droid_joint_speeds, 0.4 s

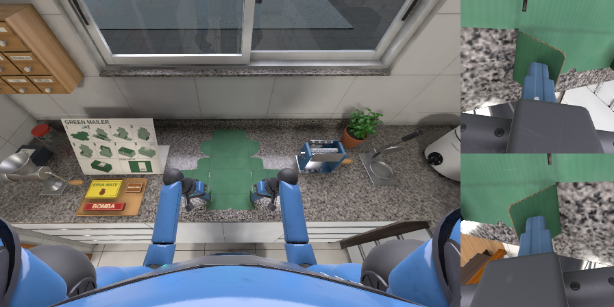R joints 0 -6 106 28 -99 4, 400 -116 54, 0 46 -89, 0 -89 -46, 0. L joints -2 -5 105 28 -98 6, 402 103 55, -1 -46 -89, 0 -89 46, 0. Torso joints 836. Base. Head -1 56. Camera 101 -1 850, 57 -1 -82, -1 -100 0

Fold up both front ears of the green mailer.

[-0.57, 0.06, -0.13, -0.58, 0.15, 0.45, 0.99, -0.55, 0.07, -0.13, -0.58, 0.15, 0.44, 1.00, 0.000, 0.000, 0.000, 0.000, 0.00, 0.00]
